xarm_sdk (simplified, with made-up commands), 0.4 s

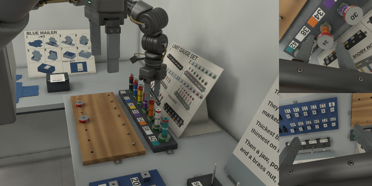R 313 -155 386, 0 0 -100, 0 100 0, 110. L 593 167 115, 0 -1 -100, 91 42 0, 46. Base. Camera 172 -652 540, 37 83 -41, 92 -40 3
right.set_servo_cartesian([312.8, -154.6, 385.6, -180.0, -0.1, 180.0])
right.set_gripper_position(850)
left.set_servo_cartesian([593.5, 167.1, 114.6, -179.9, 0.4, 114.8])
left.set_gripper_position(355)
base.move(0.0, 0.0, 0.0)

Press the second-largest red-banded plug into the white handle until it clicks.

right.set_servo_cartesian([311.5, -154.5, 385.9, -180.0, 0.0, 180.0])
left.set_servo_cartesian([537.9, 220.1, 147.0, -180.0, 0.3, 114.8])
left.set_gripper_position(418)
